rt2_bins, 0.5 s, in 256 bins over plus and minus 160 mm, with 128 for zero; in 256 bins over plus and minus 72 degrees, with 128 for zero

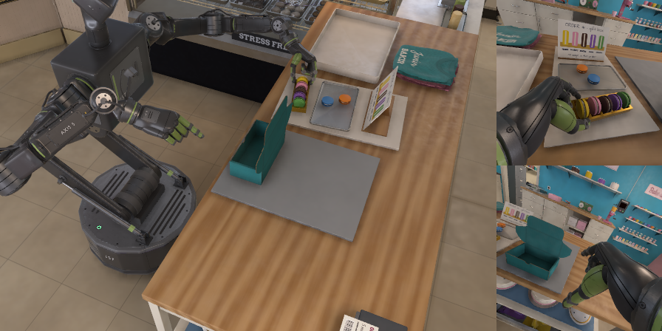R 425 -225 230, 33 34 -88, 94 0 35, 72, tips 15 -12 123, 15 106 124, 6 43 74, -10 40 66, -21 39 60. L 590 366 40, 16 -70 -70, -98 -22 0, 30, tips 15 -16 124, 16 -78 125, 7 -43 69, -10 -41 62, -21 -40 55. Base. Camera 923 -988 1114, -25 62 -75, 92 38 1

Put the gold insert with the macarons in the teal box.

0 128 128 128 128 128 128 65 128 128 128 128 128 128 128 128 128 128 128 128 128 128 128 130 119 154 156 134 129 139 128 136 128 128 121 128 128 128 132 128 128 130 128 128 130 128 128 128
